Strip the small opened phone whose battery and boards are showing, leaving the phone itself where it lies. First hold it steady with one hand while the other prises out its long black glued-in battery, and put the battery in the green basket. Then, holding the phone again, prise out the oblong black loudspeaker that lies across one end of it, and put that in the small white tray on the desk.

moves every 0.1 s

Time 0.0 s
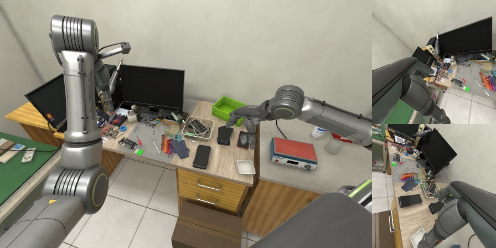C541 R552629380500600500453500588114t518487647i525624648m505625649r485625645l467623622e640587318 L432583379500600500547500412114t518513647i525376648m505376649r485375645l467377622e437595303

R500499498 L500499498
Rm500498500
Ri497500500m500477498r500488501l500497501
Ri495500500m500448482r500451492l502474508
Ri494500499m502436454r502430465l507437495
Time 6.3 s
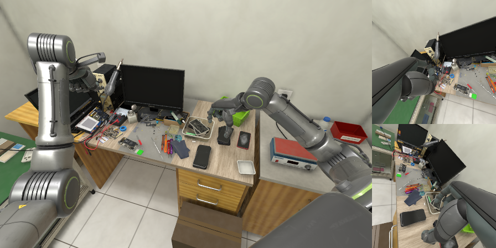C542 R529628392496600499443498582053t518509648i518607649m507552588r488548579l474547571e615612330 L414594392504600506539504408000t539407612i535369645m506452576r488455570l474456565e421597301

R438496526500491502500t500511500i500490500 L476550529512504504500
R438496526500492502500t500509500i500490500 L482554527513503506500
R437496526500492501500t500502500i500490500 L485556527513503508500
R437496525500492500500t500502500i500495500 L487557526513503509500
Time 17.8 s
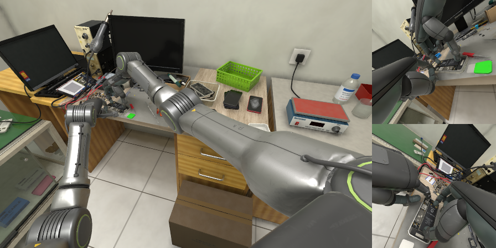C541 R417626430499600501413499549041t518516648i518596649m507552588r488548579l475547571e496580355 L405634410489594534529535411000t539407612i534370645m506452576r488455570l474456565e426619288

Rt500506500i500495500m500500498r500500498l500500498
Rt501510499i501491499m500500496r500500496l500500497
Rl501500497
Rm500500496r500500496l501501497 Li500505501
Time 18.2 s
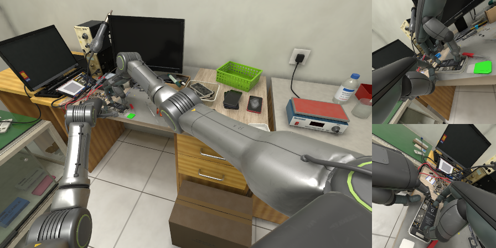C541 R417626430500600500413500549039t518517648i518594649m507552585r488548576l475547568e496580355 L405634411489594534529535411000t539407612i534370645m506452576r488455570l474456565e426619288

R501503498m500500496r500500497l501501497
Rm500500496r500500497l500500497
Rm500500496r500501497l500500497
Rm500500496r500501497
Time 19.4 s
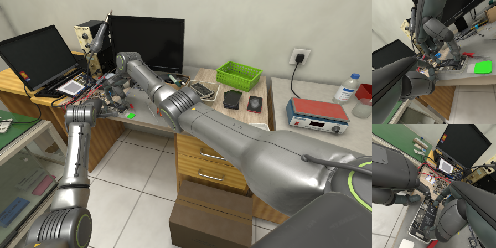C541 R417626430500600500413500549039t518517648i518594649m507553575r488551567l474549561e495579355 L404634411489594534529535411000t539407612i534369645m506452576r488455570l474456565e426619288

R501504497500500499500
hold
hold
R502504498
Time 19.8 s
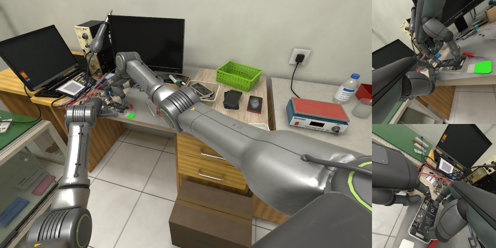C541 R417626430501600500413500549039t518516648i518594649m507553575r488551567l474550561e495579355 L404634411489594534529535411000t539407612i534369645m506452576r488455570l474456565e426619288

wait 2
R502502498t501514499i501488499
R502501498t501515499i501487499
R502499498
hold
R501497498 Li500505501
R501496498
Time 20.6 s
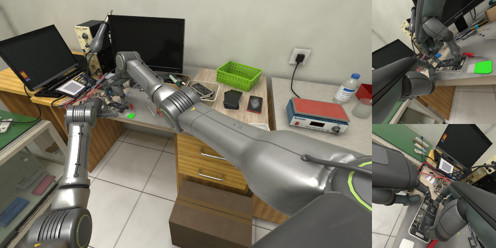C541 R418626430501600500413501549039t518517648i518594649m507553575r488551567l474550561e495579355 L405634410489594534529535411000t539407612i534370645m506452576r488455570l474456565e426619288

R501494498
R501491498
R501489497
R501488497
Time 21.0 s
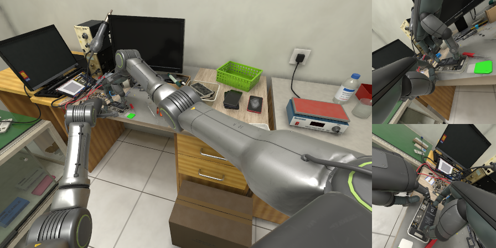C541 R418624430501600500413501549039t518518648i518595649m507553575r488551567l474550561e495578355 L405634410489594534529535411000t539407612i534370644m506452576r488455570l474456565e426619288

R501491497
Li499505502
hold
hold
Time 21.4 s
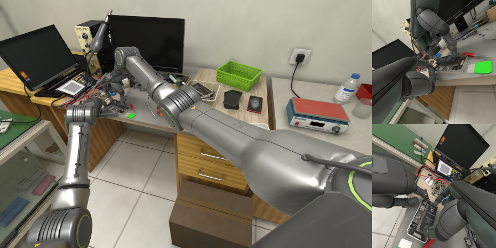C541 R418622430501600500413501549039t518518648i518595649m507553575r488551567l474550561e495578355 L405634410489594534529535411000t539407612i534369644m506452576r488455570l474456565e426619288

Li500504502
hold
R502494499
R503487499
R510480502499501500500
R521476504499503500500
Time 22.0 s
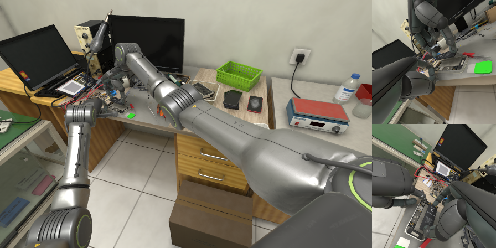C541 R419619430501600500413501549039t518518648i518595649m507553575r488551567l474550561e496577356 L405634410489594534529535411000t539407612i534369645m506452576r488455570l474456565e426619288

R536477508499505500500
R550479511499508500500
R560481512498509500500
R565482512498510500500
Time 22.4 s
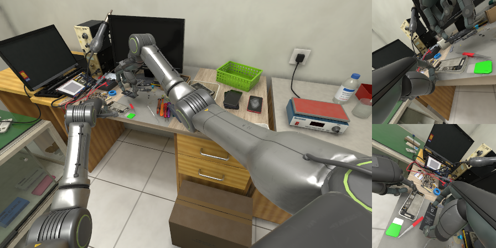C541 R436611434500600499418501557039t518518648i518595649m507553575r488551567l474550561e506583359 L405634410489594534529535411000t539407612i534369645m506452576r488455570l474456565e426619288

R567483511499510499500
R567484510499510499500
R567484509500510499500
R567484508500511500500
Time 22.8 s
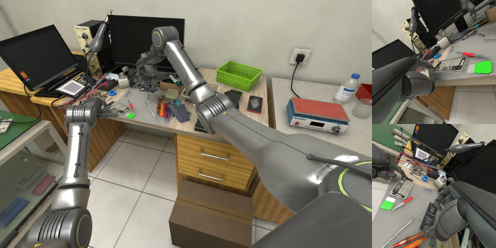C541 R459605438500600499425501566039t518518648i518595649m507553575r488551567l474550561e522590363 L405634410489594534529535411000t539407612i534369645m506452576r488455570l474456565e426619288

R567485509500511500500 Li500504501
R567486509500511500500
R567487511500511499500
R567488513500511499500
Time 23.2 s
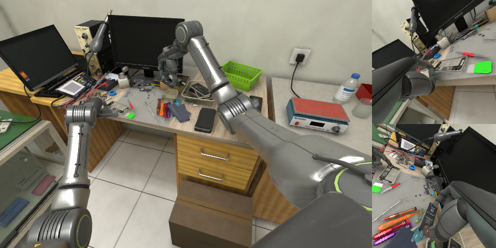C541 R481601441500600500435500576039t518518648i518595649m507553575r488551567l474550561e539592366 L404634410489594534529535411000t539407612i534369644m506452576r488455570l474456565e426619287

R566489516500511499500
R565490518500511499500
R564492521500512499500
R563492524501512499500
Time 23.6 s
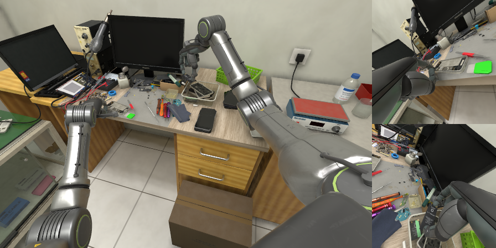C541 R504598448500600500445501584039t518518648i518595649m507553575r488551567l474550561e555590368 L404634410489594534529535411000t539407612i534369644m506452576r488455570l474456565e425619288

R563494526501512499500
R562494528501512500500
R562496529501512500500
R561496529501512500500
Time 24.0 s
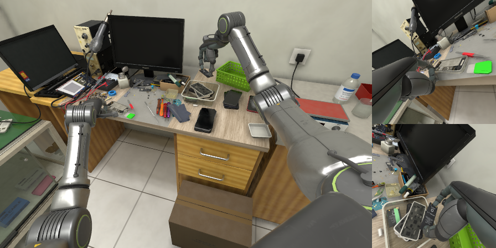C541 R525597458500600500458500591039t518518648i518595649m507553575r488551567l474550561e567584368 L404634410489594534529535411000t539407612i534369644m506452576r488455570l474456565e425619287

R561497529502512499500
R561497529502512499500
R561499529503512499500
R561501529503513500500
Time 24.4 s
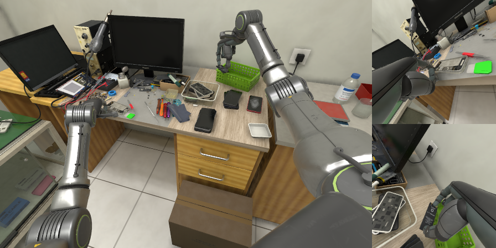C541 R546597469501600501471499596039t518518648i518595649m507553575r488551567l474550561e575577369 L404634410489594534529535411000t539407612i534369644m506452576r488455570l474456565e425619287

R562504528503513500500
R561506527504513500500
R559508525504513499500
R556511521504512499500
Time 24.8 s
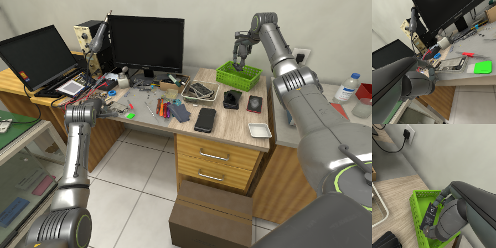C542 R567599478500600504486496599039t518518648i518595649m507553575r488551567l474550561e579570369 L404634410489594534529535411000t539407612i534369644m506452576r488455570l474456565e425619287

R549512517504511499500
R540512512504509499500
R527509507504506499500
R514505503
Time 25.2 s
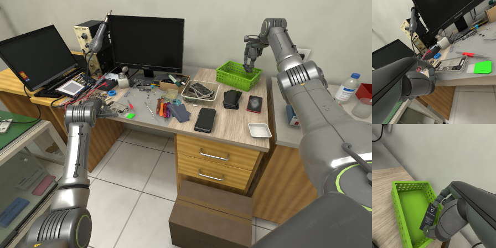C542 R580603483501600507495493600039t518518648i518595649m507553575r488551567l474550561e580566369 L404634410489594534529535411000t539407612i534369644m506452576r488455570l474456565e425619287

hold
R500500498501501499500
hold
hold
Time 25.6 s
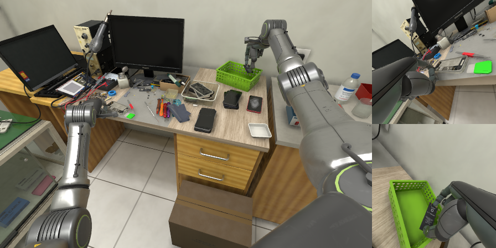C542 R581604483502600508496492600039t518518648i518595649m507553575r488551567l474550561e581567369 L404634410489594534529535411000t539407612i534369644m506452576r488455570l474456565e425619287

R499498498
hold
hold
R496508498499501500500
R493519499498502501500
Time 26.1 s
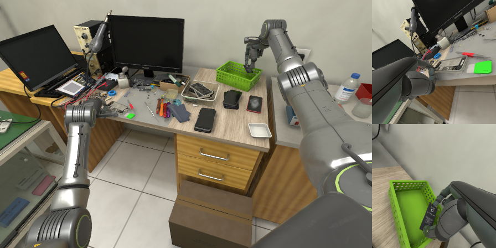C541 R581604483502600508497492600039t518518648i518595649m507553575r488551567l474550561e581567369 L404634410489594534529535411000t539407612i534369644m506452576r488455570l474456565e425619287

R492529499497502501500
R493533499497502501500
R495532498
R497530498
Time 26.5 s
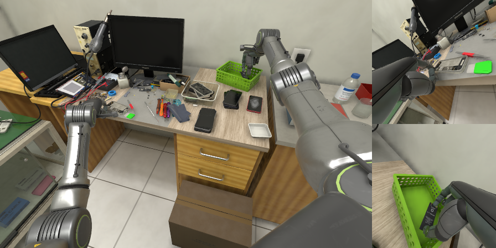C542 R578615484501600504499496600039t518518648i518595649m507553575r488551567l474550561e576568370 L404634410489594534529535411000t539407612i534369644m506452576r488455570l474456565e425619287

R499525497 Li500503502
R500520497
R500514496 Li500504502
R500509497501500500500 Li500503501
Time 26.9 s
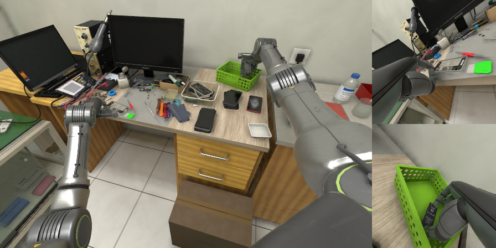C542 R578624484501600504499496600039t518518648i518595649m507553575r488551567l474550561e574570371 L404634410489594534529535411000t539407612i534369645m506452576r488455570l474456565e425619287

R500504496t500510499i500490499m500500502r500499502l501499502 Li500504501
Rt500502500i500498500m500498508r500497507l501499503
Rt500497500i500502500m500500509r500498506l501498509 Li500503501
Rt500496500i500503500m500500507r500498509l500498505
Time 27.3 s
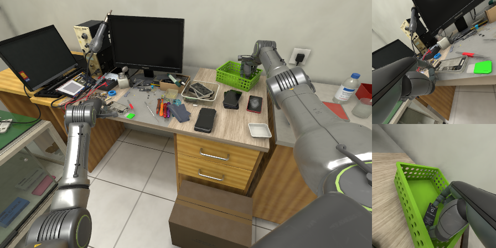C542 R579625484501600505499495600038t518517648i518595649m507552580r488549571l474548563e574571370 L404634410489594534529535411000t539407612i534369645m506452576r488455570l474456565e425619287

Rt500495500i500504500m500500507l500499503
Rt500498500i500502500r500499504l500500502
Rr500500502 Li500504501
hold
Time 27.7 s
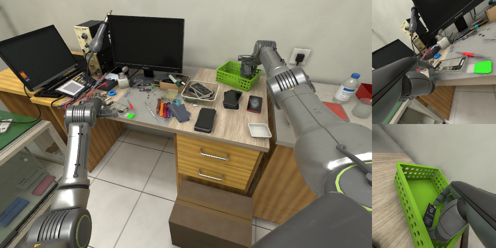C542 R579625484501600505499495600044t518514648i518598649m507552589r488548578l474547569e574571370 L404634410489594534529535411000t539407612i534369644m506452576r488455570l474456565e425619287

Rl501500502
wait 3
R499487497
R499474497
R499455497 Li499504502
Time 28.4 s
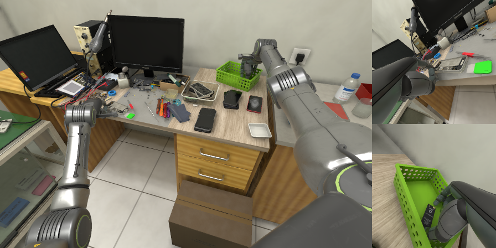C542 R579624484501600505499495600044t518514648i518598649m507552589r488548579l475547571e575570370 L404634410489594534529535411000t539407612i534369644m506452576r488455570l474456565e425619287

R496444496t500502500i500498500
R485442493499501500500t500505500i500495500
R472449490497503499500t500509500i500492500
R455467486496504499500t500511500i500490500
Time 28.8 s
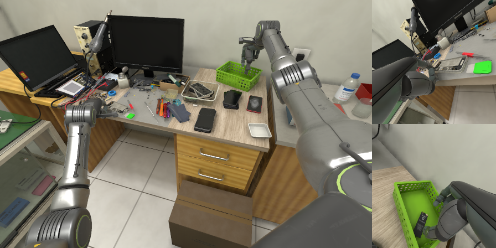C541 R575604483501600504500496600037t518518648i518593649m507552589r488548579l475547571e576566371 L404634410489594534529535411000t539407612i534369645m506452576r488455570l474456565e425619287

R442483482495506499500t500511500i500489500
R436494478495507499500t500510500i500489500 Li500505501
R434499476496507499500t500502499i500496499m500500499
R434499474496507499500t501516496i502483496m500500497r500500497l500500498
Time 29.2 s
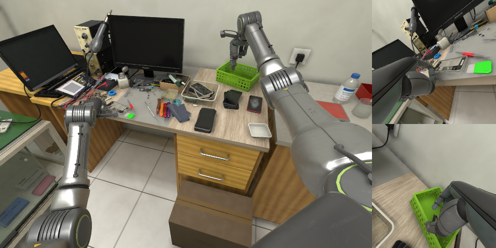C542 R555600477503600499508500600019t518530648i518581649m507552589r488548579l475547571e569573371 L404634410489594534529535411000t539407612i534369644m506452576r488455570l474456565e425619287

R434500472497507499500t500501500i500498500m500501500r500500499l500499500
R435499471497507500500t499501501i499499501m500500501
R435500470498507500500t500501500i500499500m500500501l500500501
R436500469498507500500t502521494i503479494m500500497r500501498l500501498
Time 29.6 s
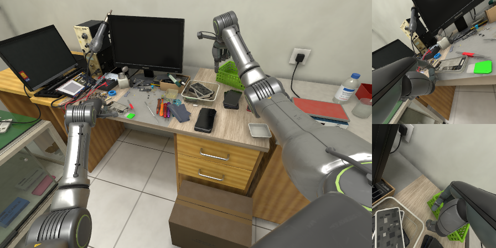C542 R536600469503600497515502599014t518533648i518577649m507552588r488548578l475546571e558580370 L404635410489594533529535411000t539407612i534369644m506452576r488455570l474456565e425619287

R436500469498507499500t500502500i500499500m500500501r500500501l500501500 Li500505502
R436501468498507499500t499494502i498507502m500500501l500500501
R436501468499507500500
R436502468499507500500
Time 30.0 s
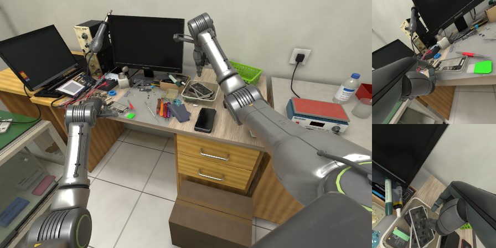C541 R512600457503600496525504597011t518535648i518576649m508552588r488548579l474547571e543586369 L404634410489594533529535411000t539407612i534369644m506452576r488455570l474456565e425619287

R436502469499507500500
R436503469499507500500
R436503470500506500500 Li500504502
R436505472500506500500
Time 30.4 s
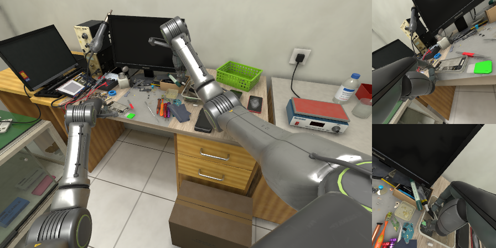C541 R491601447502600495533504594013t518534648i518577649m508552588r488548579l474547571e526589364 L404634410489594534529535411000t539407612i534369644m506452576r488455570l474456565e426619288

R436507473500505500500
R436509474500505500500
R436510474501505500500
R437513475501505500500
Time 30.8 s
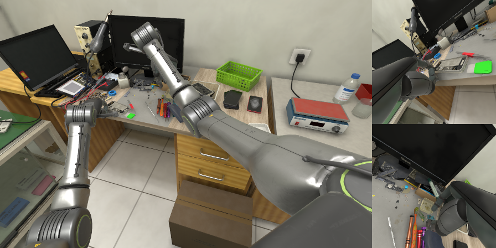C541 R469605439502600495539504592013t518533648i518577649m508552588r488548579l474547571e508589358 L405634410489594534529535411000t539407612i535369645m506452576r488455570l474456565e426619288

R437514475501505500500 Li499505502
R437516475502505501500
R437516474502504501500
R439517473502504501500 Li500504501
